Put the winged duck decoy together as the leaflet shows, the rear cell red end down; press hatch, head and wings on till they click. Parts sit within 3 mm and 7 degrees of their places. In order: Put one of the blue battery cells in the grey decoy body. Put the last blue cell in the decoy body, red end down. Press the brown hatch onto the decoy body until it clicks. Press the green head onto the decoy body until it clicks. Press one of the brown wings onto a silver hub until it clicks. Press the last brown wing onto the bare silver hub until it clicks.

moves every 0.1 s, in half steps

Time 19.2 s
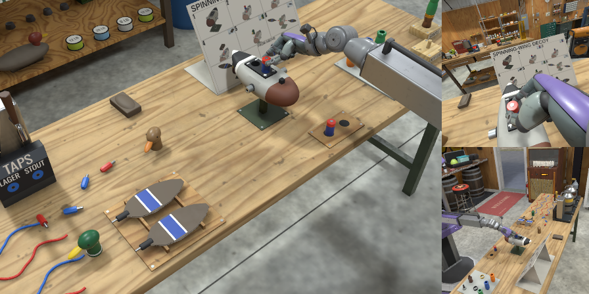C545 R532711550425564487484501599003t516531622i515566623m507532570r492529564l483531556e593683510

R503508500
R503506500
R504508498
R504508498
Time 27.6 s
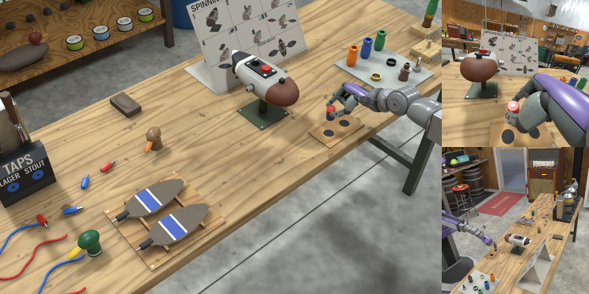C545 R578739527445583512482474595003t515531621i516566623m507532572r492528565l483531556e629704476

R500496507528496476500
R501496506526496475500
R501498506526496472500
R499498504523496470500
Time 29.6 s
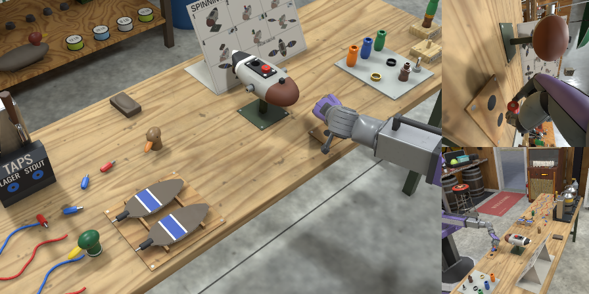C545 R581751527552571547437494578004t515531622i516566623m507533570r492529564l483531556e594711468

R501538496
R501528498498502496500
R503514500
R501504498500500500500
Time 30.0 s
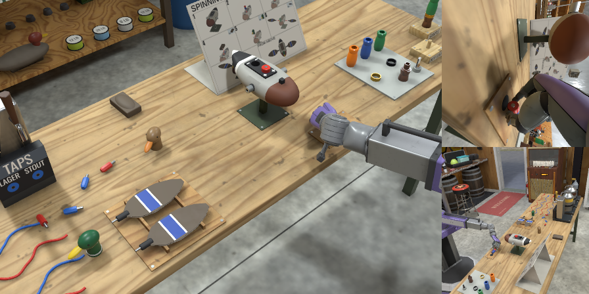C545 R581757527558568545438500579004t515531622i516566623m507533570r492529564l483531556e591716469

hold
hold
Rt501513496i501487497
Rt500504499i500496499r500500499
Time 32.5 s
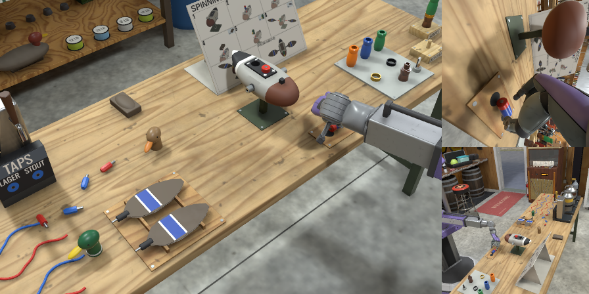C545 R582750528558576528443513581021t515520622i516575623m507536587r492532578l482532570e590705475

R506484512466510509500
R507486510465510514500
R507486510465510516500
R507486510467508518500
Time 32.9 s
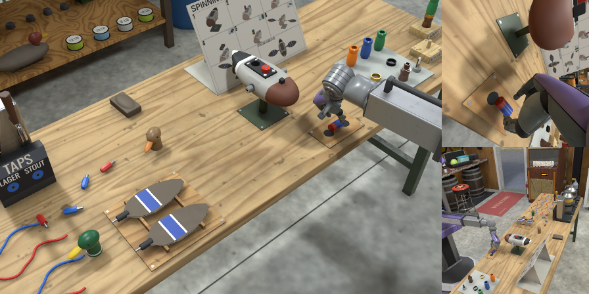C545 R582748529551586504447528580021t515520622i516576623m507536587r492532578l482532570e592696488

R510488510467508520500
R511488508468508523500
R511490508470508523500
R511490508472508527500
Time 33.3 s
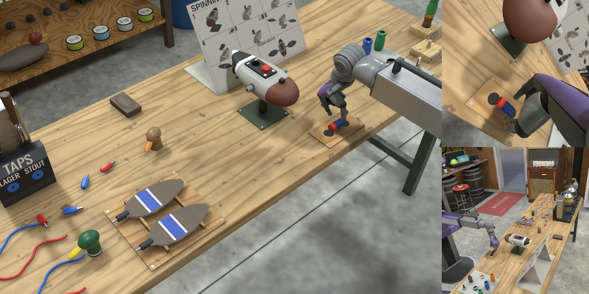C545 R583746530536591481446537575021t515520622i516576623m507536587r492532578l482532570e598691500

R514490508474508528500
R514492508477506530500
R514492508479506532500
R517492508480508533500
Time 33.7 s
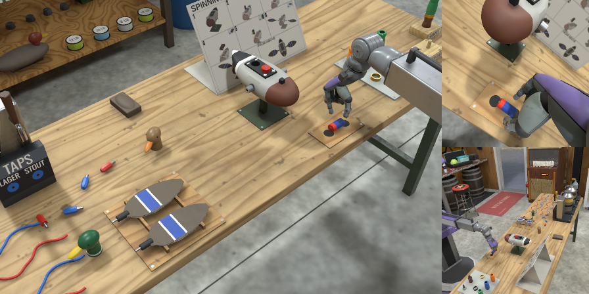C545 R585745531515592465441537572021t515520622i516576623m507536587r492532578l482532570e610690510

R517494508482508534500
R520494507485508536500
R520494507488508536500
R521494508490508537500
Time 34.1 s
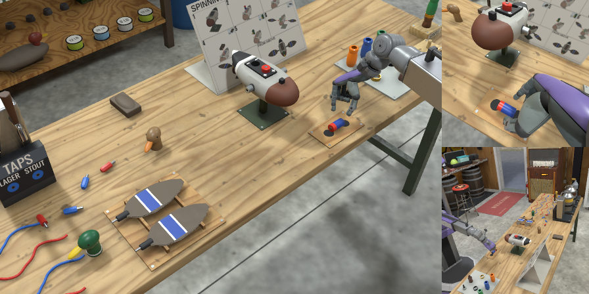C545 R587744533489589455436528572021t515520622i516576623m507536587r492532578l482532570e624693515

R520494510492508537500
R520492510497508538500
R521494508500510537500
R522498507501510538500
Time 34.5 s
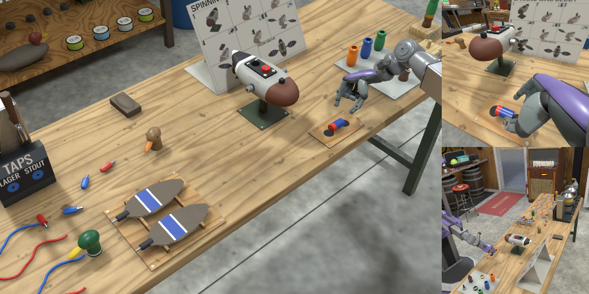C545 R590743535463581455435512575021t515520622i516576623m507536587r492532578l482532570e638699515

R520502507502510537500
R512522501504508525500
R502538497504506515500
R498530493
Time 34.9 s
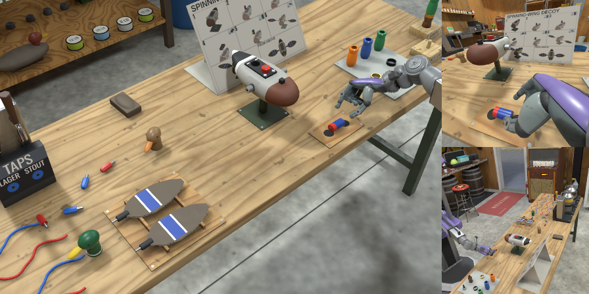C545 R591748535447574459438500579021t515520622i516576623m507536587r492532578l482532570e646709513

R500512497
hold
hold
R498516493
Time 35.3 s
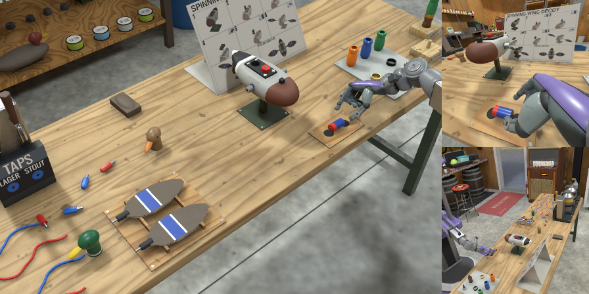C545 R591749535447574459438500579021t515520622i516576623m507536587r492532578l482532570e646711512

R493534490500502500500
R493538490
R495528494
R498516496
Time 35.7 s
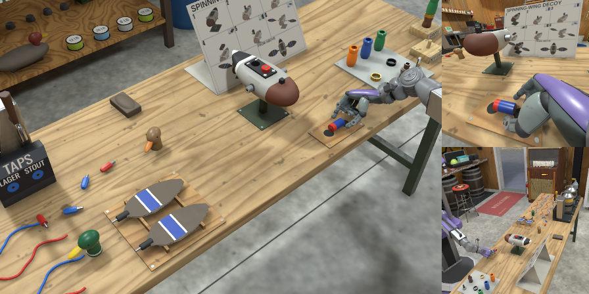C545 R589756534447574459439500579021t515520622i516576623m507536587r492532578l482532570e645717511

R500510497
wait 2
Rt500502500
Rt500505500i500496500
Rt500508500i500493500
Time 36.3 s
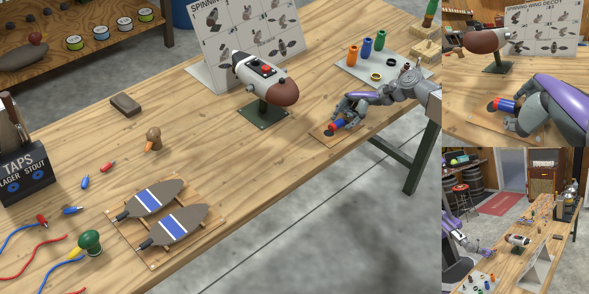C545 R589757533447574459439500579019t515522622i516575623m507536587r492532578l482532570e644718510

Rt500510500i500490500
Rt500511500i500490499
Rt500503500i500495500
Rt500504498i500495499m500500499r500499499l501500500
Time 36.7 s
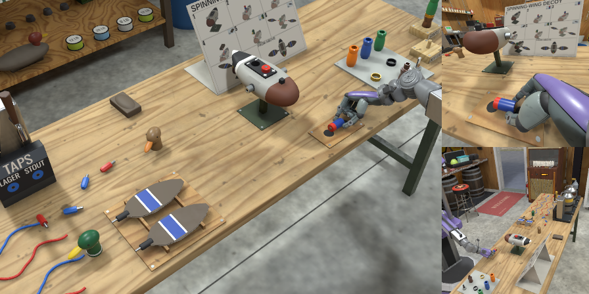C545 R589757533447574459439500579007t515530623i515567623m507536587r492532578l482532570e644718510

Rt501511496i502489498m500498496r500499496l501499496
Rt502517494i503483496l502499496
Rm500498496r500499496
Ri502482496m500498496r500499496l502500496
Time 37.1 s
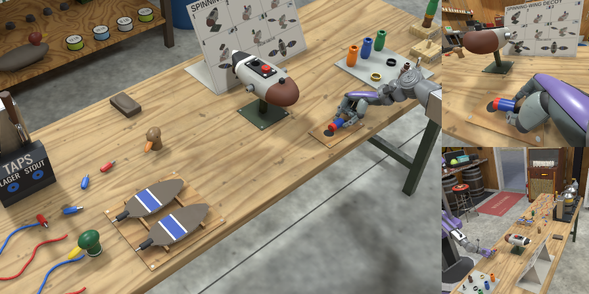C545 R589757533447574459439500579005t515531622i516566623m507534583r492530575l483531566e644718510

Rm500498496r500499496l501499496
Rt502516494m500499496r500499496
R501494498i502484496m500499496r500499496l501499496
R500470500m500499496r500499496
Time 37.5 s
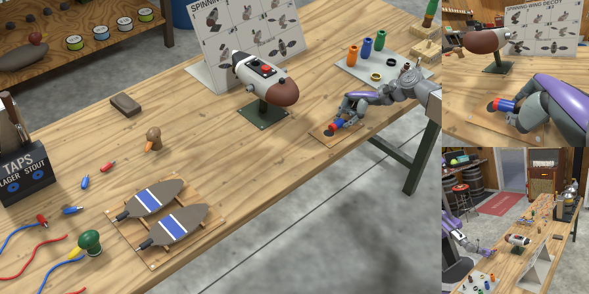C545 R589757533447574459439500579004t515529622i515564622m507533578r492529571l483530562e644718510

R496444502504498501500t502519493m500499496r500499496l501500497
R484430511515494504500t502518494m500499496r500499496
R469426522526488509500
R461430526533486510500m500500497r500500496l500501499
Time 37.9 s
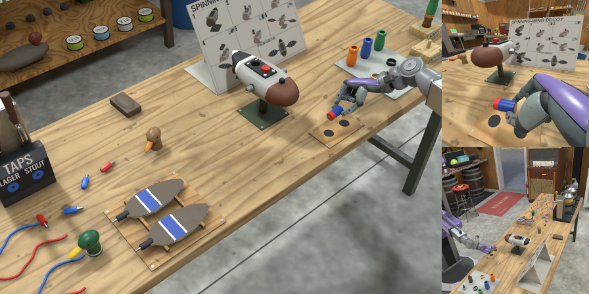C545 R586744536447577464436491576003t515530622i515565623m507532574r492528567l484530558e642708512

R461440526534486508500
R462446524535486506500
R465448524536486505500m500501498l500500499
R464450521536488505500
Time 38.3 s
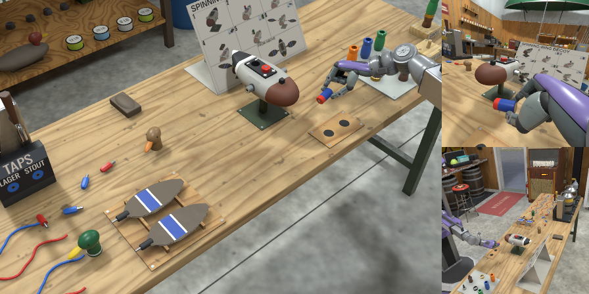C545 R577733542447582479429470564003t515530622i515565623m507532572r492528565l483531557e636701515

R466454519538488503500
R468456519537488500500t501517494m500500499r500501498
R468458519536488499500
R468460516535488496500
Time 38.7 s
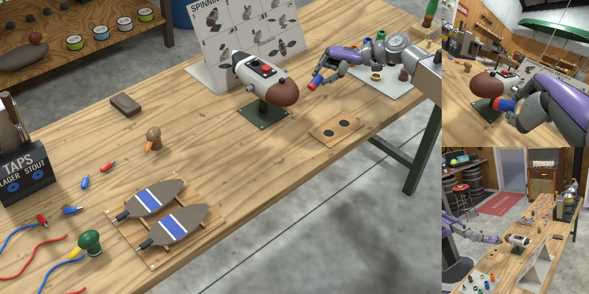C545 R570724547448585497424455547004t515530622i515565623m507533570r492529564l483531556e630695516

R470460517536490495500
R471462516536490495500
R469466514536488492500
R466466512536488489500
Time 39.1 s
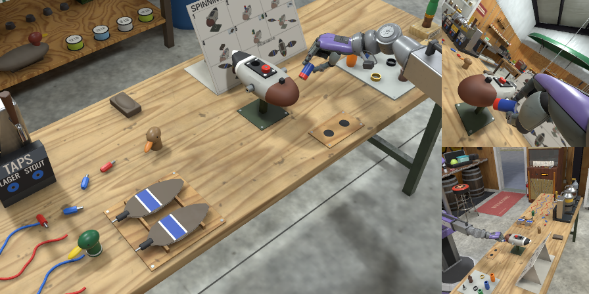C545 R563717551452586516418449527004t515530621i515565623m507533570r493529564l483531556e623688517

R466468512536488489500
R466470509533488490500
R464470511534488488500
R463472510532488487500
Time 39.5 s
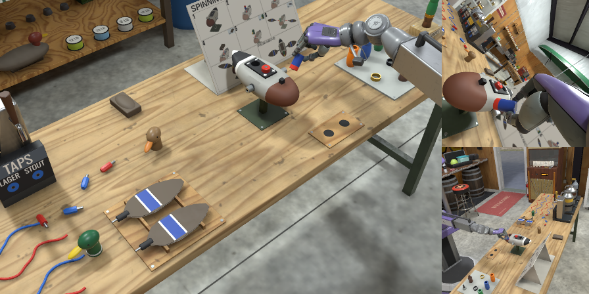C545 R555710555458584533412453507004t515530621i515565623m507533570r493529564l483531556e615682518

R461474508532488484500
R460472510532488484500
R457470510532486484500
R454472508530484483500
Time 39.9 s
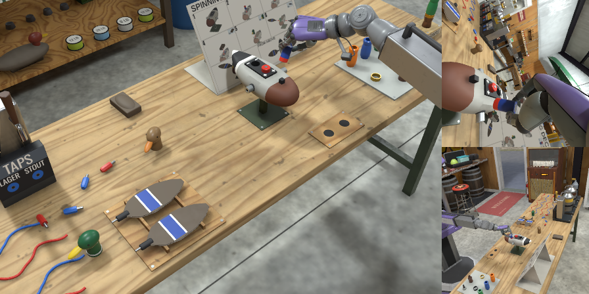C545 R546705558463579549407464489004t515530621i515565623m507533570r493529564l483531556e605676519

R452476507529484482500
R449478502527484480500
R446480499527484480500
R439488494526482479500
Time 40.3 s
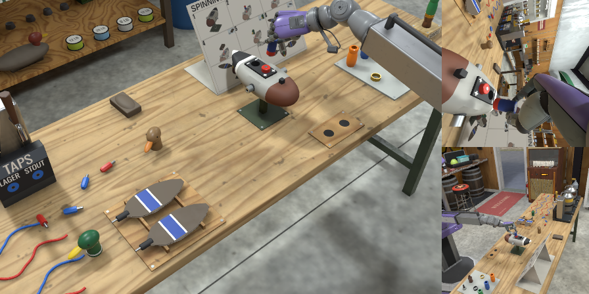C545 R535701559468573560406482472004t515530621i515565623m507533570r493529564l483531556e592670520

R439500494526482479500
R456522495518486486500
R478540496508492493500
R495532496502498497500
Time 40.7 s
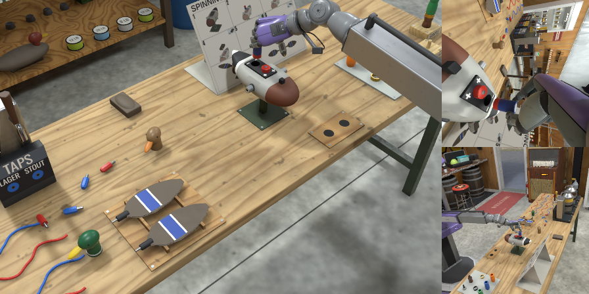C545 R525705559470569566408497461004t515530621i515565623m507533570r493529564l483531556e581672520

R501512498
hold
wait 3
R504496498
R504494498
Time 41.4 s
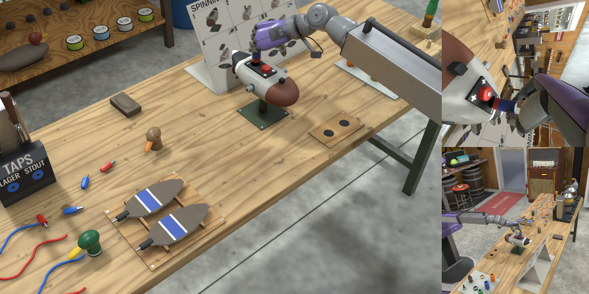C545 R525707558470568567408498461004t515530621i515565623m507533570r493529564l483531556e581674519

hold
hold
hold
R503500500
R501504498
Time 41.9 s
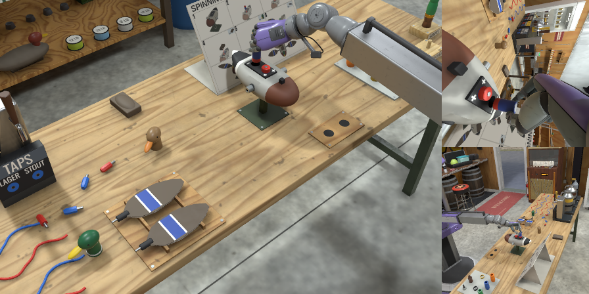C545 R525707559470568567408498461004t515530621i515565623m507533570r493529564l483531556e581674519

R500508497502498501500
R500508497
R501508498500500500500t503516494l501500501
R503508500
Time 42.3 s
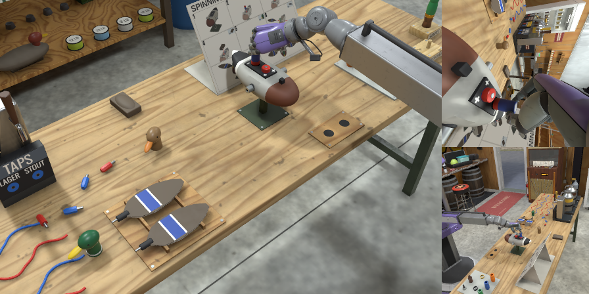C545 R524710558470568567408498461004t515530622i515565623m507533570r493529564l483531556e581676519

R504510498
R504510498
R503508500
R503506500
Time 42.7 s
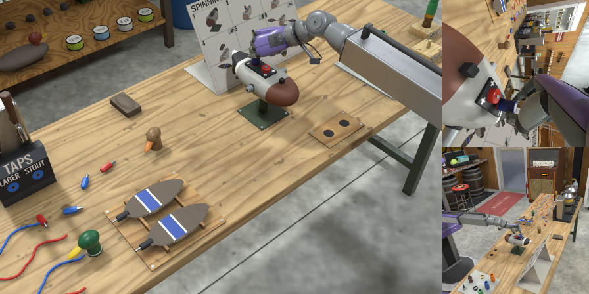C545 R524712558470568567408498461004t516530622i515565623m507533570r493529564l483531556e581678519

R503508500
R503508500
R503508500
R504508498
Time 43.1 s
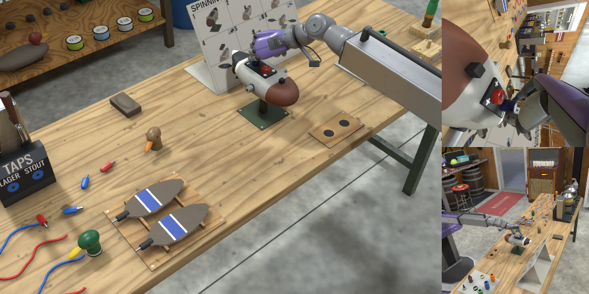C545 R524715558470568567408498461004t516530622i515565623m507533570r493529564l483531556e581680519

R502510497
R501510498
R503508500
R503506500
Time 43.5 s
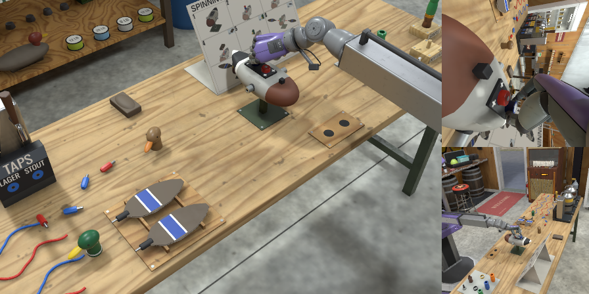C545 R524717558470568567408498461004t516530622i515565623m507533570r493529564l483531556e581682519

Rt501517494r499500499
hold
hold
Rt500509497i501491498
Rt500501500i500499500r501500500l501500500
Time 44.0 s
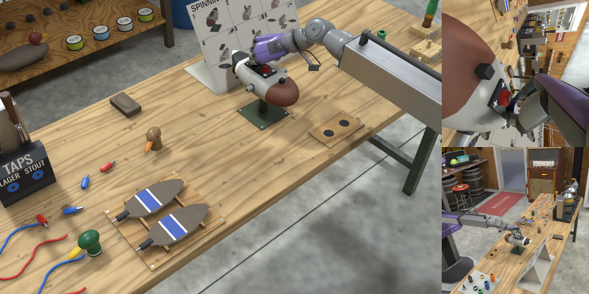C545 R524718558470568567408498461004t515530621i515566623m507533570r492529564l483531556e581683519

Rt500499500i500501500l501500500
Rl501500500
Rt500499500r499500500l499500500
Rt500499500i500501500l499500500
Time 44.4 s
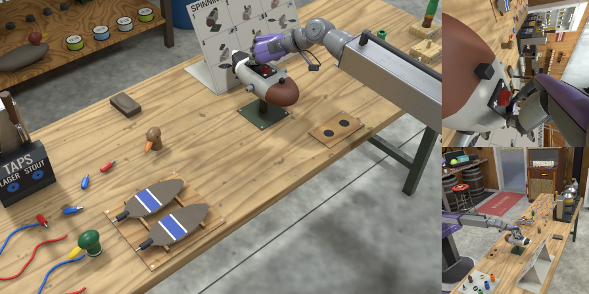C545 R524718558470568567408498461007t515528622i515567623m507533570r493529564l483531556e581683519

Rt500495500i500504500
Rt500494500i500506500m500501507r500500503l501499505
Ri500504500m500501506r499501510l500501509
Rt500498500m499502511l500500507
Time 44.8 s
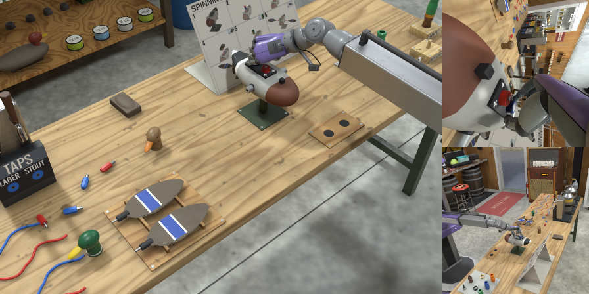C545 R524718558470568567408498461015t515523622i515572623m507533575r492529570l483530562e581683519

Rm500501505r499501505l500502509
Rm500501503r500501503l500501506
Rm500501506r500501503l500501503
Rr500501503l500501502
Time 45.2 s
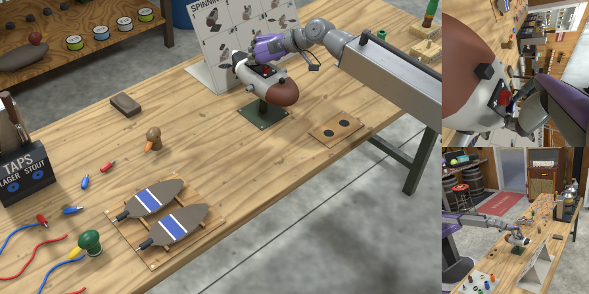C545 R524718558470568567408498461016t515523622i515573623m507535583r491531576l482531567e581683519

Rl500501502
R505484496m500501503l500501503
R508460489m500501502
R501446476503496502500
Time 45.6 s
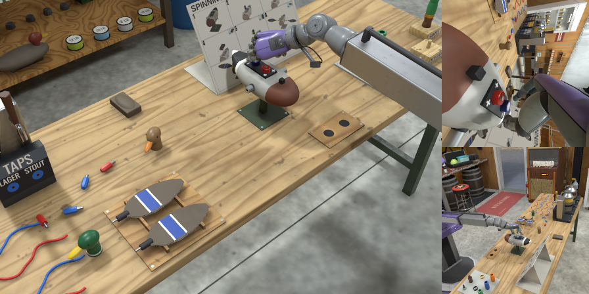C545 R525713557470568567408498460016t515523622i515573623m507536587r491531578l482532570e581680518

R483454460508486503500
R476466459509482504500
R485484476
R499494492
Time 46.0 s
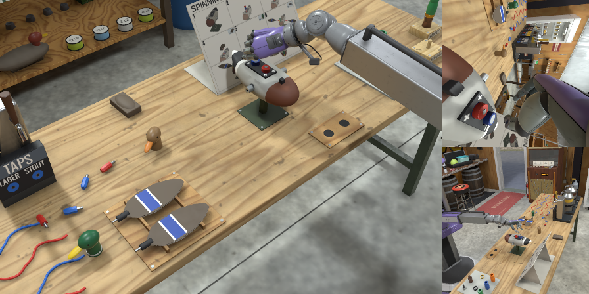C545 R521707551462564567412498453017t515523622i515573623m507536587r491531578l482532570e580676514

hold
hold
B501501500
B506507500
B513514500
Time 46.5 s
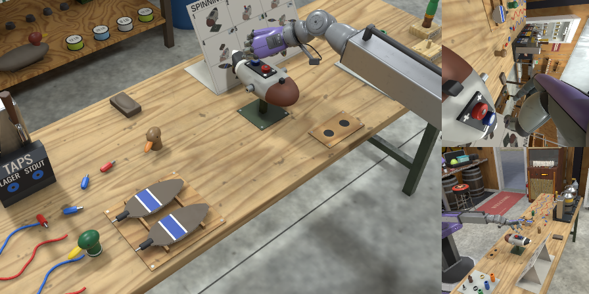C545 R520707551462564567412498453017t515523622i515573623m507536587r491531578l482532570e579676514

B520522500
B527530500
B532536500
B538542500
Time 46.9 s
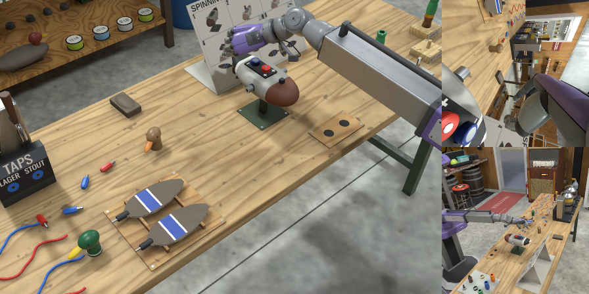C545 R504707555462564567412498453017t515523622i515573623m507536587r491531578l482532570e563676519

B541545500
B543548501
B545550501
B546550500
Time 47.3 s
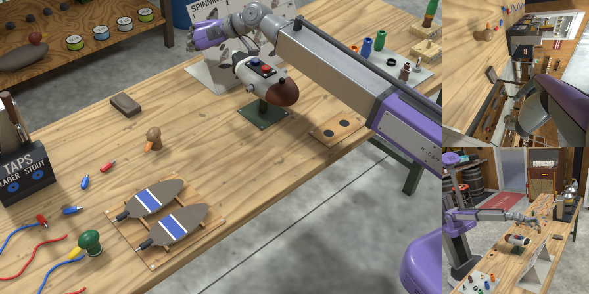C545 R477707563462564567412498452017t515523622i515573623m507536587r491531578l482532570e536676526

B545549500
B542547500
B539543500
B535538500
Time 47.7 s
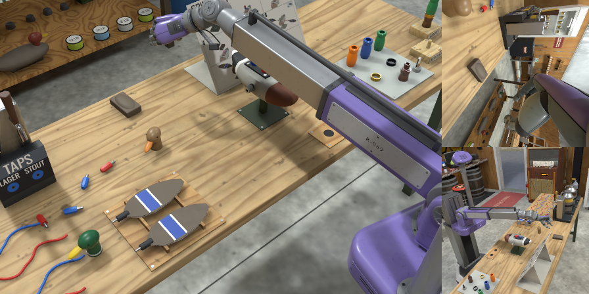C545 R451707571462564567412498452017t515523622i515573623m507536587r491531578l482532570e510676534

B530533500
B523526500
B516518500
B509510500
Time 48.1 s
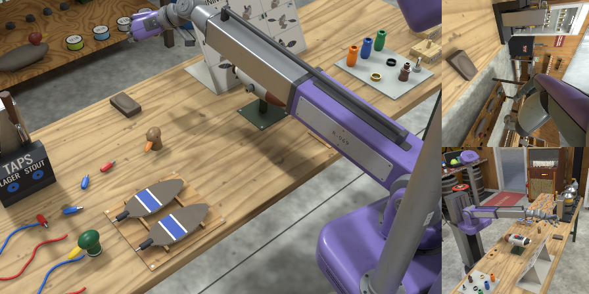C545 R436707575462564567412498452017t515523622i515573623m507536587r491531578l482532570e496675538

hold
hold
hold
hold
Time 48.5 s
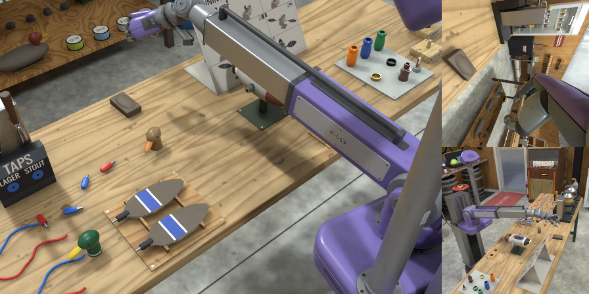C545 R435707575462564567412498452017t515523622i515573623m507536587r491531578l482532570e494675539

R493530480500492500500t500498500i500502500
R486562459501486498500t500494500i500505500
R481578448501484498500t500491500i500508500
R482578447501482498500t500489500i500510500
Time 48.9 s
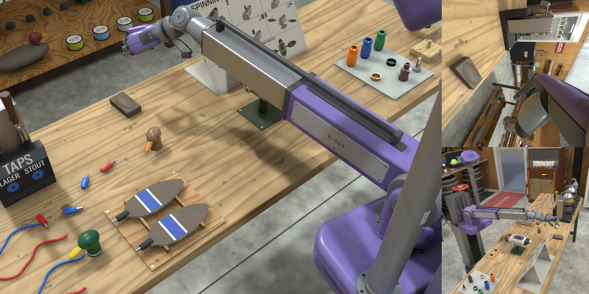C545 R432718568458564564416499446024t515518622i515577623m507536587r491531578l482532570e493685535

R482576447500482500500t500489500i500511499
R481578448500484500500t500489500i500511499
R483578452501484498500
R486576459501486498500t500496500
